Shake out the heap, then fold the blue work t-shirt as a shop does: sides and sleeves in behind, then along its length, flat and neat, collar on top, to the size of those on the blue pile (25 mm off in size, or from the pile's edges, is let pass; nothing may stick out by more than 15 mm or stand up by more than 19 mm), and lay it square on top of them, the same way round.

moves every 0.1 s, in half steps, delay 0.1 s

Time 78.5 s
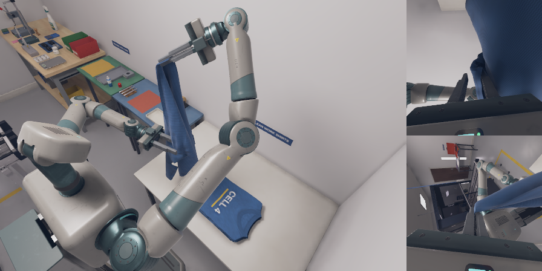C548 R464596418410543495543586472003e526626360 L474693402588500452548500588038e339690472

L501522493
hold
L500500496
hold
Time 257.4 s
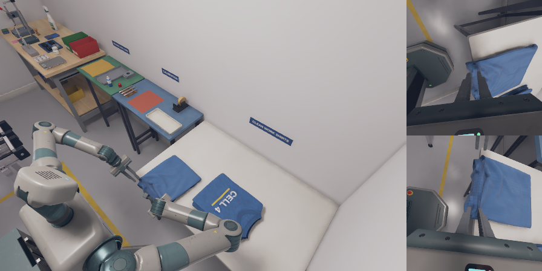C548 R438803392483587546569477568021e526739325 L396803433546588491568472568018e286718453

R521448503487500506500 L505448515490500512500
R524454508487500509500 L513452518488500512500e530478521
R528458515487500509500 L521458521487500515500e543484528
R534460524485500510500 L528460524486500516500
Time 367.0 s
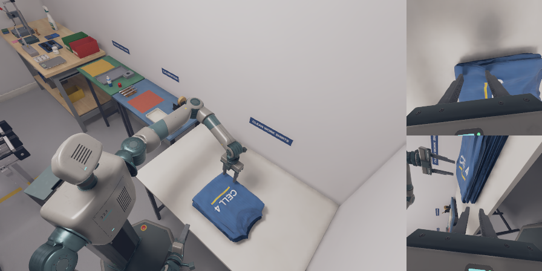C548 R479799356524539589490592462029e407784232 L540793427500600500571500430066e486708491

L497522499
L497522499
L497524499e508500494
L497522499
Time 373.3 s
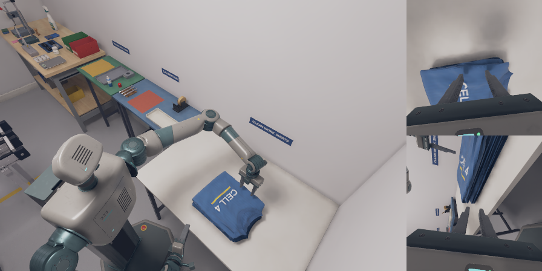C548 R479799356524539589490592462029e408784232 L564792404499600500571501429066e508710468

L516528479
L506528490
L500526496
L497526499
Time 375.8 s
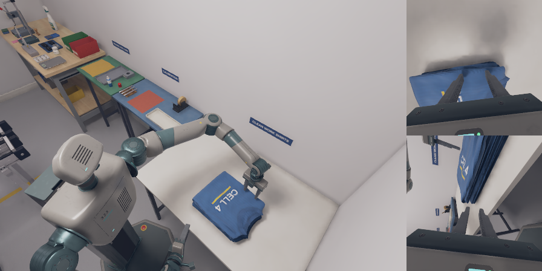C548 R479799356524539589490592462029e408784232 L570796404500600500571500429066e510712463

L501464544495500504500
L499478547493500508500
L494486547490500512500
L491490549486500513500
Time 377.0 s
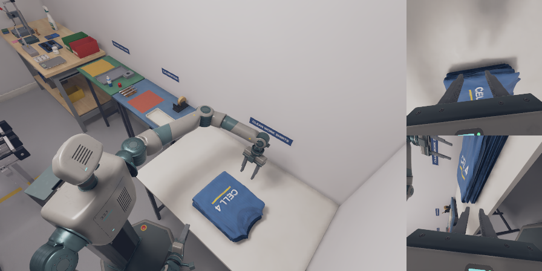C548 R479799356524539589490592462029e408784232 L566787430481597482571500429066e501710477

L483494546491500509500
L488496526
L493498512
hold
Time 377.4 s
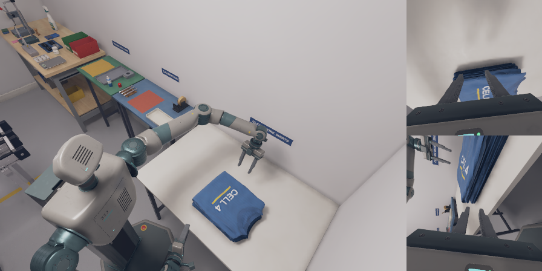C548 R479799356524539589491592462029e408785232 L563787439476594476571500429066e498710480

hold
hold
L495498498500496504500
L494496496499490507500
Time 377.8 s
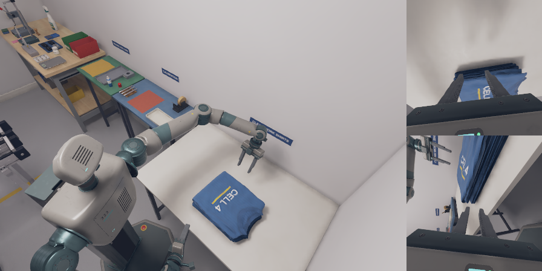C548 R479799356524539589490592462029e408785232 L563787439476594476571500429066e498710480

L491496495499484512500
L488496495499478516497
L488496493499472521500
L488496493498468523497
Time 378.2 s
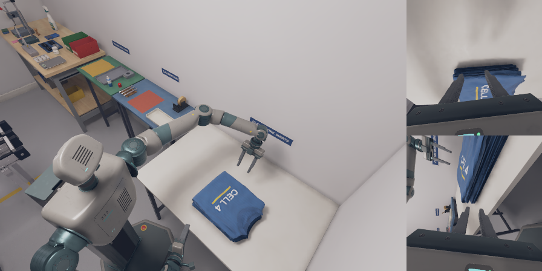C548 R479799356524539589490592462029e408785232 L562787439471592472577505437063e499710479

L488496493496466524500
L488496493496464524500
L487496491497464526500
L488498490497464526496
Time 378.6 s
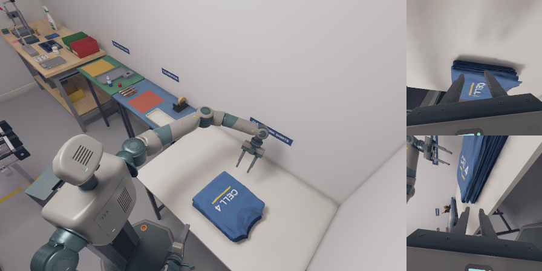C548 R479799356524539589490592462029e408785232 L560786438465586464587516454061e500712477

L490498489497464526500
L493498490497464526500
L493498490497464526500
L493498490497464526496
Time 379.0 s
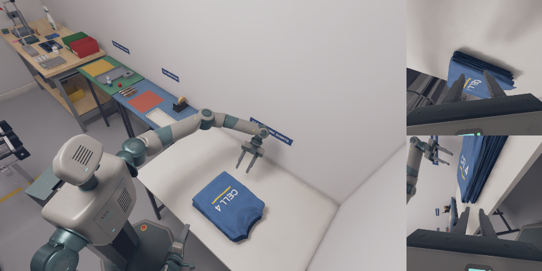C548 R479799356524539589490592462029e408785232 L559786436461580454592530473057e502714475

L493498490497464526500
L495498489497464526500
L496498491497464526500
L496498491497464526497
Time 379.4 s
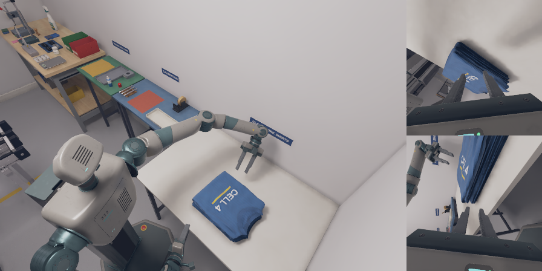C548 R479799356524539589490592462029e408785232 L558787435460572444589544492053e502717474

L496500491497464526500
L498502492497464526500
L500502491497464526500
L502504490497464526497
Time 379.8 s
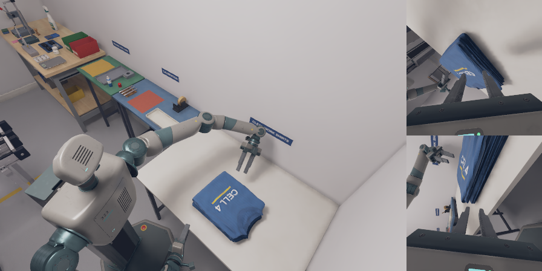C548 R479799356524539589490592462029e408785232 L558787433462565434581558510050e502720474

L504504489497464526500
L505506488497464526500
L507506488497464526500
L507508488497464526497
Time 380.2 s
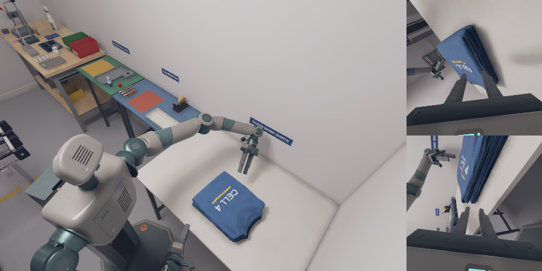C548 R479799356524539589490592462029e408785232 L559788432467559426569568523047e501723474

L509508487497464526500
L509510487497464526500e494510505
L511508486497464526500
L511508486497462526497
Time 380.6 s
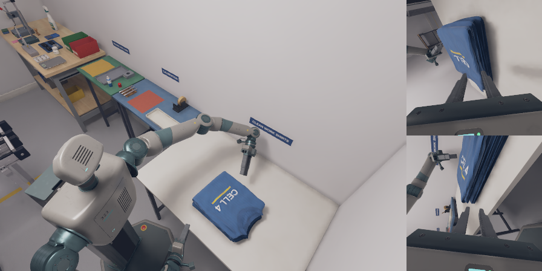C548 R479799356524539589490592462029e408785232 L562791430475552418549580536044e499725476

L512508483497462526500
L514510478497462526500
L516510470497464526500
L516510465496466524500
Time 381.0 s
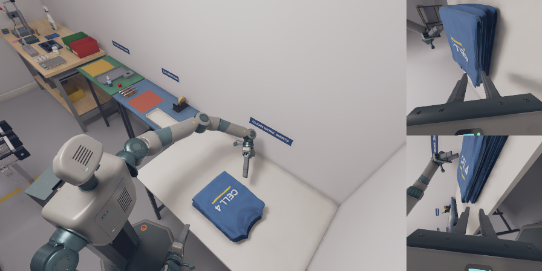C548 R479799356524539589490592462029e408785232 L564793427487547413526587543041e496726479

L516508463497468521500
L515506466498472519497
L513504471499478516500
L509504478499482512500
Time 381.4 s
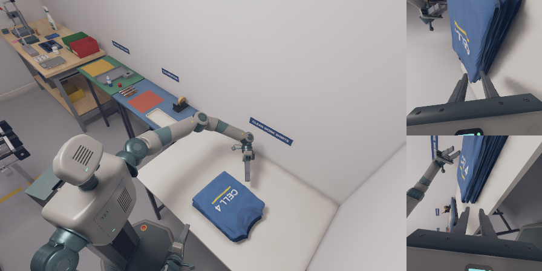C548 R479799356524539589490592462029e408785232 L568794421497544410507589544038e493726481

L506502486499488507500
hold
hold
hold
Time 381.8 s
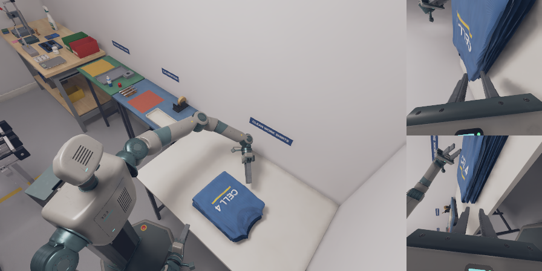C548 R479799356524539589490592462029e408785232 L569795419501544410500590544038e492727482

L508502485
L518506473
L520510459
L515510457
L507506468
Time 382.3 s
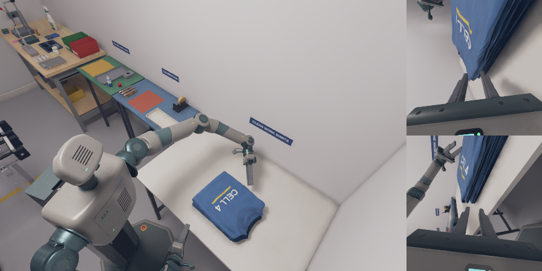C548 R479799356524539589490592462029e408785232 L572797415501544410500590544038e495728479

L498500479
L492498488
L489498492
L487498491
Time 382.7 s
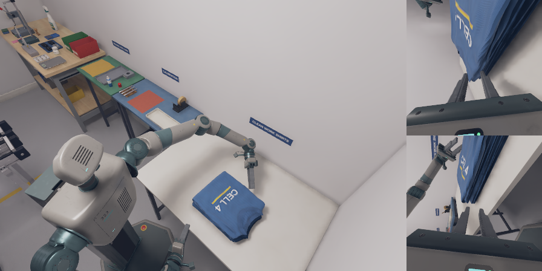C548 R479799356524539589490592462029e408785232 L572798411501544410500590544038e496729478

L488498490
L488498490
L487498491
L487498491
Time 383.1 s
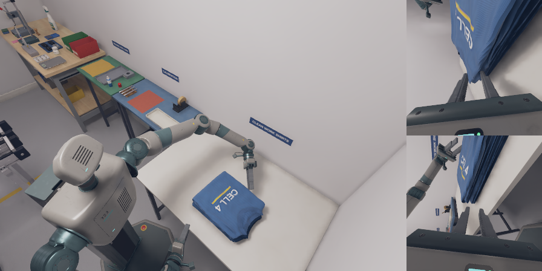C548 R479799356524539589490592462029e408785232 L571798409501544410500590544038e495729479

L485498492
L485498492
L485498492
L487498491
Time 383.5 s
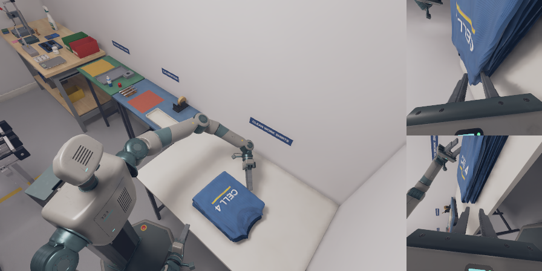C548 R479799356524539589490592462029e408785232 L569798408501544410500590544038e494728480

L486498489
L486498489
L486498489
L487498491
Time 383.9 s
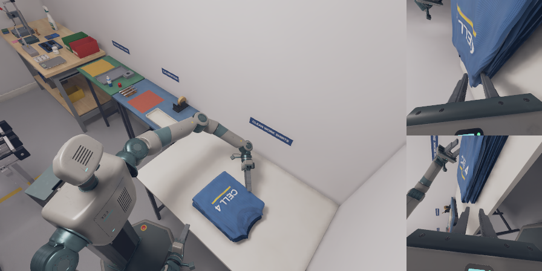C548 R479799356524539589490592462029e408785232 L567798407501544410500590544037e493728482

L487498491
L488498493
L490498494
hold
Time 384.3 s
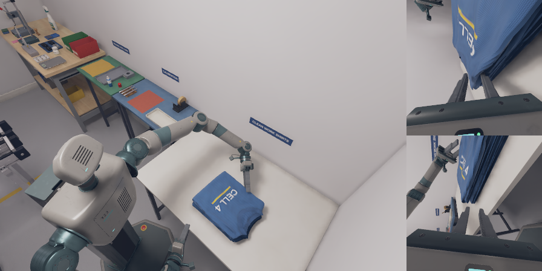C548 R479799356524539589490592462029e408785232 L565798405501544410500590544037e492727483

hold
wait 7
L496492497
L497488499
L499482503
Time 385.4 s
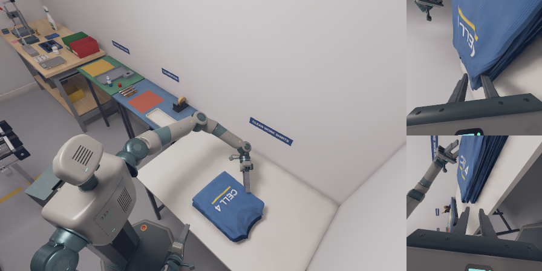C548 R479799356524539589490592462029e408785232 L565798405501544410500590544038e491727483

L504482507
L506486513
L509490518
L510494520
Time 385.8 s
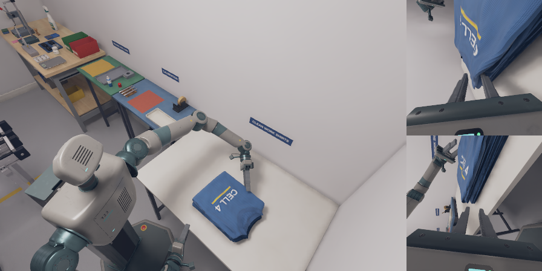C548 R479799356524539589490592462029e408785232 L565796406501544410500590544038e491726483

L510496520
L510496520
L509498522
L509496522
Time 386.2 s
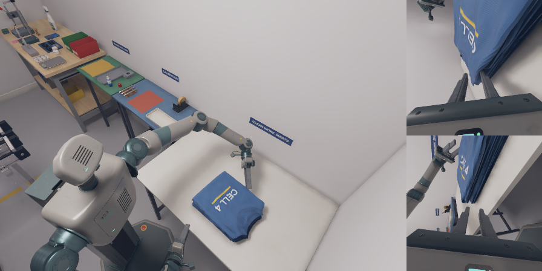C548 R479799356524539589490592462029e408785232 L568795410501544410500590544038e492726483

L509498522
L506496522e514498488
L504496522e511498490
L503492521
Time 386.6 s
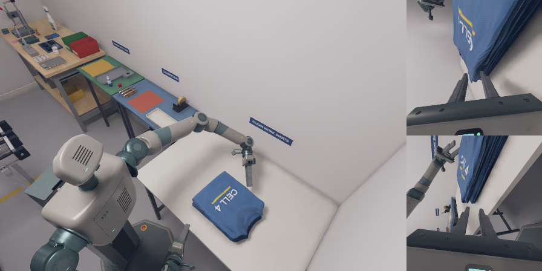C548 R479799356524539589490592462029e408785232 L569795414501544410500590544038e493727481

L502492521
L500494518
L499494516
hold
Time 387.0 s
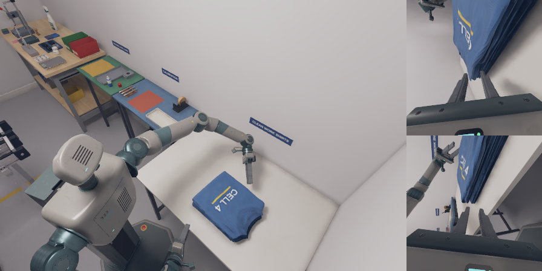C548 R479799356524539589490592462029e408785232 L570794418501544410500590544038e493726481

hold
hold
L494494505501506497500
L489490510502510495500
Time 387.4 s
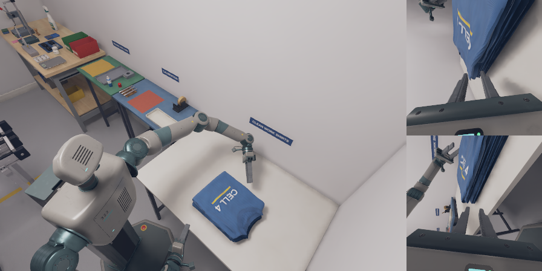C548 R479799356524539589490592462029e408785232 L570794419501544410500590544038e493726481

L487484515504516489500
L482480518505520487500
L480478523507526483500
L477476527508530480500
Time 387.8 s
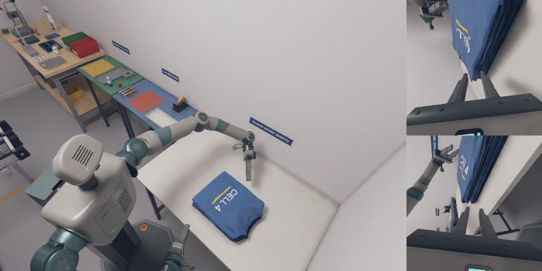C548 R479799356524539589490592462029e408785232 L568792422495546411510589545038e494725481

L476476528510534480500
L475476526509536478500
L479478521509538478500
L481480516509538478500
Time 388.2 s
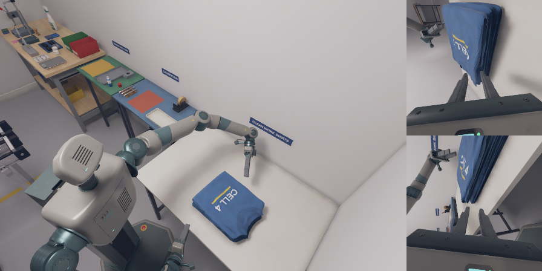C548 R479799356524539589490592462029e408785232 L565789426485551415527584546038e495723480

L487484509509538478500
L489486505511538477500
L490490503511538477500
L490490498511538477500
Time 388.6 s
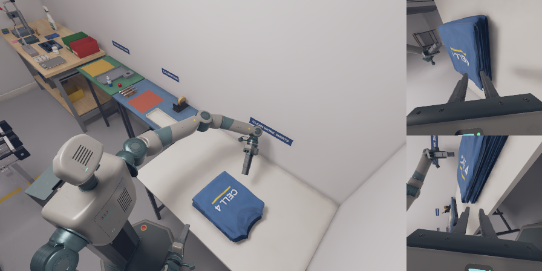C548 R479799356524539589490592462029e408785232 L563786429473560424551575542038e499720477

L489490496509536478500
L491490495508536476500
L491492495508536476500
L490492494511538477500
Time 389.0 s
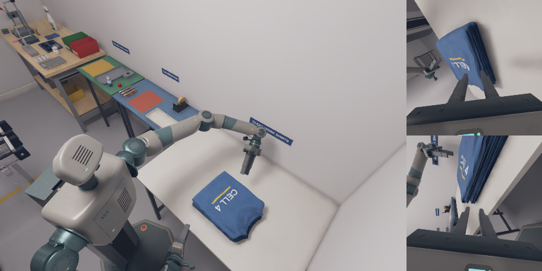C548 R479799356524539589490592462029e408785232 L562785428467568435569565533038e501718475

L489492492511538477500
L488492490511538477500
L488494490509536478500
L491494491509536478500e508478494
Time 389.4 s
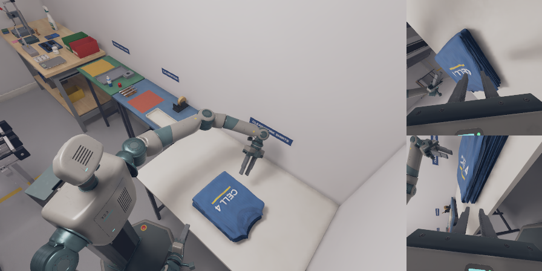C548 R479799356524539589490592462029e408785232 L560784427463577447583553519038e502715474

L491496491509536478500
L492494488508538476500
L491496487508538476500
L491496487509538478500
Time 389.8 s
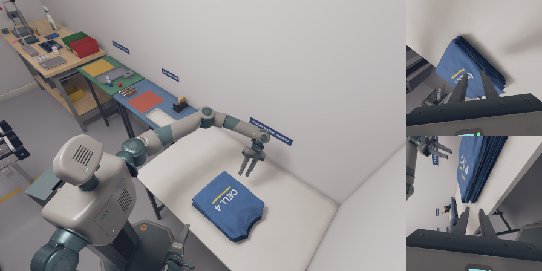C548 R479799356524539589490592462029e408785232 L559784425464584460592540502038e502711475

L492498488511536477500
L494498487511536477497
L494500487508536476500
L497500484508536476497
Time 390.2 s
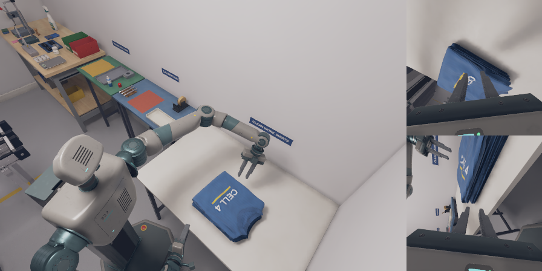C548 R479799356524539589490592462029e408785232 L559784423469591473595527483035e502709475

L498502479509536478500
L500504473509538478500
L503506470509538478500
L505508469509536478500
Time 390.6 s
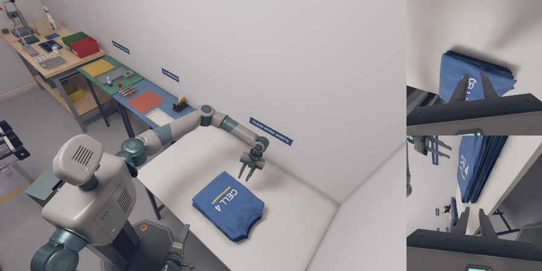C548 R479799356524539589490592462029e408785232 L559785420477596484592516463035e502708475

L506512466510536475500
L507514465510536475500
L512516465509536478500
L513516467507534479500
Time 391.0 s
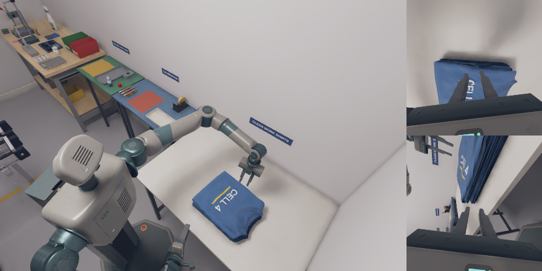C548 R479799356524539589490592462029e408785232 L560788414488599494583506445035e504708473

L513518471508530480500
L510520480507526483500
L507526483504518489500
L505532487502510495500e512506483
